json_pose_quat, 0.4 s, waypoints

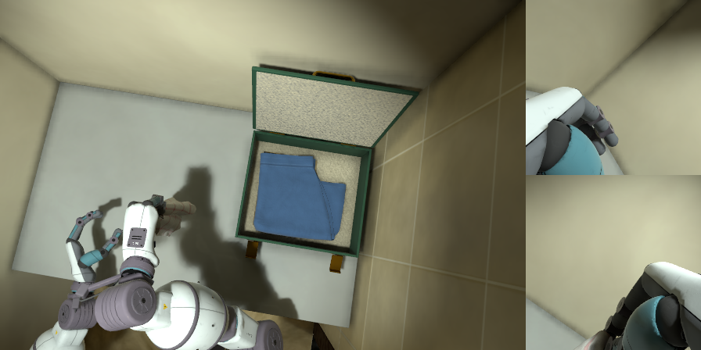R 666 -99 442, 31 -2 -95, 95 -10 31, 0, tips 21 47 155, 30 65 155, 5 61 155. L 645 102 229, 75 -64 -18, -65 -76 0, 61, tips 22 -17 153, 30 -99 154, 6 -98 155. Base. Camera 612 -359 1330, 15 0 -99, -2 -100 0
{"right": {"position": [0.666, -0.099, 0.442], "rotation": [0.114, 0.733, 0.662, 0.108], "gripper": 0.000, "thumb": [0.021, 0.047, 0.155], "index": [0.030, 0.065, 0.155], "middle": [0.005, 0.061, 0.155]}, "left": {"position": [0.645, 0.102, 0.229], "rotation": [0.221, 0.719, -0.267, 0.602], "gripper": 0.061, "thumb": [0.022, -0.017, 0.153], "index": [0.030, -0.099, 0.154], "middle": [0.006, -0.098, 0.155]}, "base": [0.000, 0.000, 0.000]}

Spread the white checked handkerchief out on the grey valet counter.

{"right": {"thumb": [0.026, 0.085, 0.138], "index": [0.028, 0.041, 0.145], "middle": [0.007, 0.049, 0.148]}, "left": {"position": [0.644, 0.102, 0.229], "thumb": [0.021, -0.017, 0.153]}}
